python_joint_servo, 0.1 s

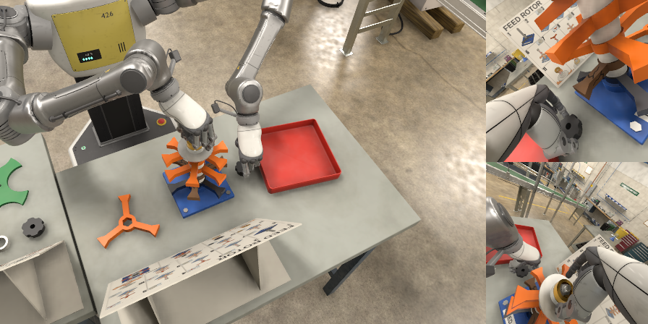R joints 93 28 -50 78 -112 85 -144, 640 105 228, 0 0 -100, 87 50 0, 34, tips 13 16 134, 17 85 135, 7 47 80, -11 44 71. L joints 104 72 -123 120 48 -34 81, 651 246 27, -1 0 -100, -97 26 1, 27, tips 14 -20 134, 16 -78 135, 7 -48 68, -11 -46 60. Torso joints 553. Base. Camera 1185 -100 997, -47 30 -83, 46 89 6
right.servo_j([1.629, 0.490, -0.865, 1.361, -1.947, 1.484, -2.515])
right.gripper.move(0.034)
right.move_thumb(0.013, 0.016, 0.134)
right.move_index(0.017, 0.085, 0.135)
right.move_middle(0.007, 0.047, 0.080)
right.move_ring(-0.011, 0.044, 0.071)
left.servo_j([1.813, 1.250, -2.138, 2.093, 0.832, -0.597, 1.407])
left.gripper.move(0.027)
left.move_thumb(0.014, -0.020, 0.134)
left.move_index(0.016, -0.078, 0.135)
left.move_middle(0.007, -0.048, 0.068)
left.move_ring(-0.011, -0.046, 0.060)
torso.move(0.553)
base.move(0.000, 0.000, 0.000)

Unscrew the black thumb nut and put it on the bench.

right.move_index(0.016, 0.085, 0.136)
right.move_middle(0.007, 0.047, 0.081)
right.move_ring(-0.010, 0.043, 0.072)
left.servo_j([1.799, 1.249, -2.132, 2.090, 0.816, -0.596, 1.420])
left.gripper.move(0.012)
left.move_thumb(0.015, -0.042, 0.129)
left.move_index(0.019, -0.056, 0.129)
